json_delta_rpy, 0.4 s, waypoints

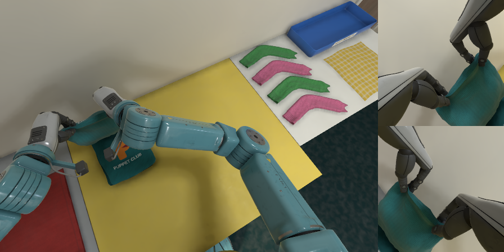R 633 -63 256, 40 9 -91, 89 20 41, 4, tips 15 31 125, 18 50 125, 4 50 125. L 636 61 256, 40 -10 -91, -89 21 -41, 2, tips 15 -36 126, 22 -52 126, 4 -53 127. Base. Camera 304 -127 722, 33 -20 -92, -51 -86 0

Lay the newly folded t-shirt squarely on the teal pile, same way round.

{"right": {"position": {"x": 1.3, "y": -0.3, "z": -9.4}, "rotation": {"roll": 0.1, "pitch": -0.1, "yaw": -0.1}, "grip": 0.00, "thumb": {"thumb_x": 1.8, "thumb_y": 20.0, "thumb_z": -6.1}, "index": {"index_x": 1.3, "index_y": -13.7, "index_z": -5.7}, "middle": {"middle_x": 0.7, "middle_y": -4.3, "middle_z": -2.3}}, "left": {"position": {"x": 1.8, "y": 0.2, "z": -8.7}, "grip": 0.00, "thumb": {"thumb_x": 1.0, "thumb_y": -22.6, "thumb_z": -7.6}, "index": {"index_x": -2.1, "index_y": 13.5, "index_z": -5.2}, "middle": {"middle_x": 0.5, "middle_y": 7.4, "middle_z": -3.9}}}
